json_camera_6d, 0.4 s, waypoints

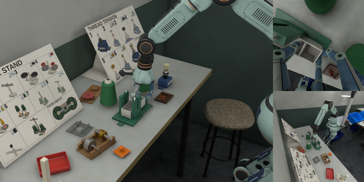R 19 31 1428, -9 85 52, 50 -41 76, 46, tips 0 -62 146, 13 8 146, -13 8 147. Base. Camera 808, 3 -85 -52
{"arm": {"position": [0.019, 0.031, 1.428], "rotation": [-0.862, -0.323, 0.390, 0.499, -0.412, 0.763], "gripper": 0.046, "thumb": [0.000, -0.062, 0.146], "index": [0.013, 0.008, 0.146], "middle": [-0.013, 0.008, 0.147]}, "base": [0.000, 0.000, 0.000]}

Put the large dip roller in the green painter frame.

{"arm": {"position": [0.021, 0.009, 1.416], "rotation": [-0.861, -0.323, 0.394, 0.503, -0.416, 0.758], "gripper": 0.046, "thumb": [0.000, -0.061, 0.146], "index": [0.013, 0.007, 0.147], "middle": [-0.013, 0.008, 0.147]}, "base": [0.000, 0.000, 0.000]}
